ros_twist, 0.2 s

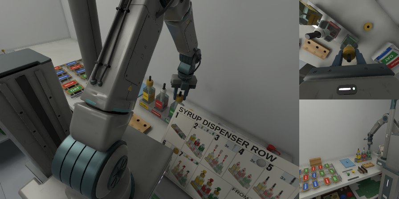R 63 512 182, -1 1 -100, 85 53 0, 39. Base. Camera 222 -78 648, -37 67 -64, 84 53 6

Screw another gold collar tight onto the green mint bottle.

twist: {linear: {x: 0.003, y: -0.001, z: -0.001}, angular: {x: 0.00, y: 0.00, z: -2.11}}
gripper: {position: 0.029}
cmd_vel: {linear: {x: 0.000, y: 0.000}, angular: {z: 0.00}}
